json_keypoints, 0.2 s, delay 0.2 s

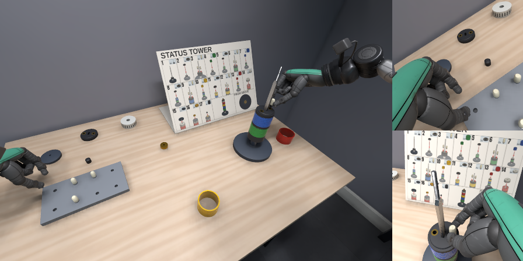R 552 -400 960, -3 57 -82, 99 10 3, 1, tips 16 35 124, 16 57 126, 6 44 68, -10 42 61, -21 40 55. L 531 265 826, 1 -29 -96, -100 -2 0, 13, tips 15 -27 125, 15 -66 126, 6 -44 74, -10 -40 66, -21 -39 60. Base. Head -16 32. Camera 163 -25 1255, 70 -24 -67, -28 -96 5
{"right": {"points": [555.8, -468.9, 1058.3, 541.5, -401.5, 959.5, 562.6, -399.4, 960.2], "thumb": [15.5, 34.6, 124.1], "index": [16.1, 57.4, 126.3], "middle": [6.5, 44.1, 67.9], "ring": [-10.1, 41.7, 60.6], "little": [-21.3, 40.1, 54.9]}, "left": {"points": [529.8, 299.1, 941.0, 514.4, 264.2, 826.0, 547.4, 265.0, 826.1], "thumb": [15.0, -27.1, 124.7], "index": [15.5, -66.3, 125.6], "middle": [5.9, -43.8, 74.4], "ring": [-10.3, -40.4, 66.4], "little": [-21.0, -39.0, 59.7]}, "base": [0.0, 0.0, 0.000], "head": [-0.286, 0.562]}

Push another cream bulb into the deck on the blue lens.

{"right": {"points": [555.7, -468.8, 1054.6, 541.9, -401.4, 955.8, 561.8, -399.4, 956.4], "thumb": [15.3, 39.3, 122.9], "index": [16.9, 51.5, 124.3], "middle": [6.5, 44.1, 68.0], "ring": [-10.2, 41.7, 60.6], "little": [-20.9, 40.1, 55.0]}, "left": {"points": [529.8, 299.3, 940.9, 514.3, 264.4, 826.0, 547.4, 265.2, 826.0], "thumb": [14.9, -27.0, 124.7], "index": [15.2, -66.4, 125.6], "middle": [5.8, -43.8, 74.6], "ring": [-10.3, -40.5, 66.7], "little": [-21.4, -38.3, 59.7]}, "base": [0.0, 0.1, 0.000]}
